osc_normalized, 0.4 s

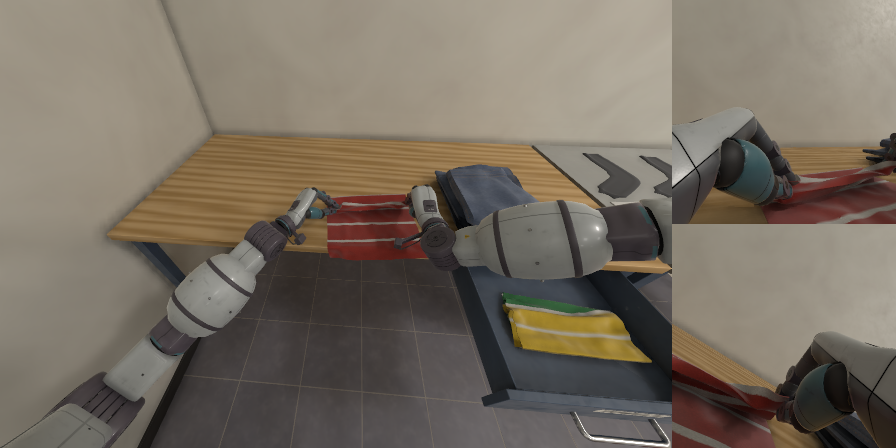R 837 -194 848, 75 1 -66, 66 1 75, 0, tips 18 53 153, 32 63 155, 7 62 153. L 793 68 844, 50 -66 -56, -79 -7 -61, 0, tips 18 -52 154, 29 -63 155, 5 -64 155. Base. Head 5 45. Camera 235 7 1330, 70 6 -71, 9 -100 0

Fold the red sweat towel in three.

[-0.007, 0.000, -0.007, 0.000, 0.000, 0.000, 1.00, 0.000, 0.000, 0.000, 0.000, 0.000, 0.000, 0.000, 0.000, 0.000, -0.009, -0.001, -0.002, 0.000, -0.007, 0.000, 1.00, 0.000, 0.000, 0.000, 0.000, 0.000, 0.000, 0.000, 0.000, 0.000, 0.000, 0.000, 0.000, 0.000, 0.000]
